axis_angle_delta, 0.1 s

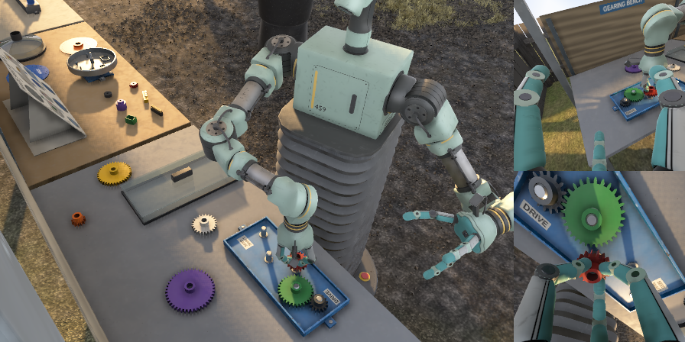R 454 89 71, -6 2 -100, -4 -100 -1, 17, tips 0 -21 146, 7 4 145, -18 11 145. L 407 380 275, 76 -61 -21, -54 -78 30, 142, tips 0 82 147, 71 -41 147, -71 -41 147. Base. Camera 1110 375 1042, -62 -39 -68, -55 84 2

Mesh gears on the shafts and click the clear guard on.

right position: 0.0 0.0 -0.7; gripper: 0.2; thumb: -0.1 1.5 -0.7; index: -0.5 -0.1 -0.3; middle: 1.6 -1.6 -1.2
left position: 0.0 0.0 0.0
base: 0.0 0.0 0.0
